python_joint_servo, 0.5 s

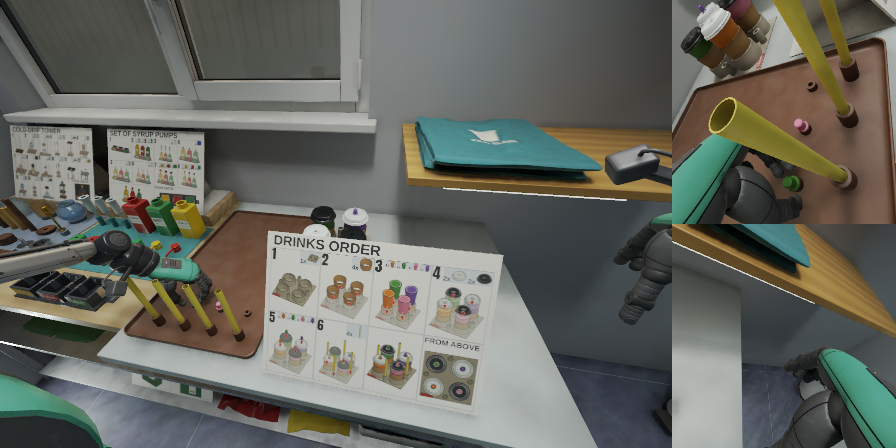R joints 55 67 -30 133 55 -108 70, 426 -284 295, 0 0 -100, 89 -46 0, 96, tips 15 -12 123, 21 106 124, 4 106 125, -13 107 122, -28 104 102. L joints 35 90 -57 85 125 -47 -71, 397 501 34, -7 8 -99, -69 72 11, 26, tips 15 -26 124, 24 -67 125, 6 -67 125, -10 -40 66, -22 -39 59. Torso joints 284. Base. Camera 124 24 554, 77 23 -59, 27 -96 -2
right.servo_j([0.961, 1.176, -0.521, 2.315, 0.964, -1.886, 1.228])
right.gripper.move(0.096)
right.move_thumb(0.015, -0.012, 0.123)
right.move_index(0.021, 0.106, 0.124)
right.move_middle(0.004, 0.106, 0.125)
right.move_ring(-0.013, 0.107, 0.122)
right.move_little(-0.028, 0.104, 0.102)
left.servo_j([0.604, 1.566, -1.000, 1.484, 2.186, -0.820, -1.244])
left.gripper.move(0.026)
left.move_thumb(0.015, -0.026, 0.124)
left.move_index(0.024, -0.067, 0.125)
left.move_middle(0.006, -0.067, 0.125)
left.move_ring(-0.010, -0.040, 0.066)
left.move_little(-0.022, -0.039, 0.059)
torso.move(0.284)
base.move(0.000, 0.000, 0.000)

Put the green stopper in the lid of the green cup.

left.servo_j([0.603, 1.563, -1.001, 1.481, 2.185, -0.817, -1.247])
left.gripper.move(0.016)
left.move_thumb(0.015, -0.032, 0.125)
left.move_index(0.024, -0.063, 0.125)
left.move_middle(0.006, -0.063, 0.125)
left.move_ring(-0.010, -0.040, 0.065)
left.move_little(-0.021, -0.039, 0.059)
